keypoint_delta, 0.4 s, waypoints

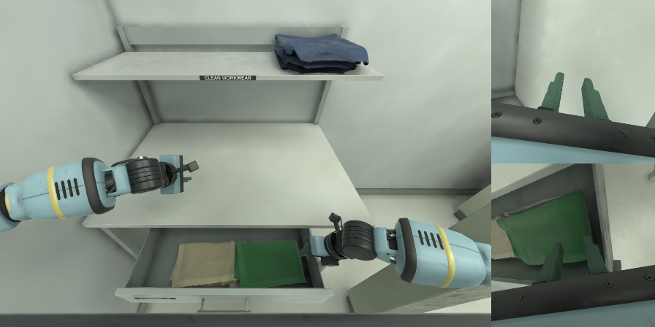R 207 624 228, -33 93 19, 94 33 0, 31. L -202 442 426, 14 69 71, 3 71 -70, 28. Base. Head 0 43. Camera 1415, 0 68 73, 100 0 0

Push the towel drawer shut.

R501388531512508499514503499 L500501500500499500500499500 B500500500
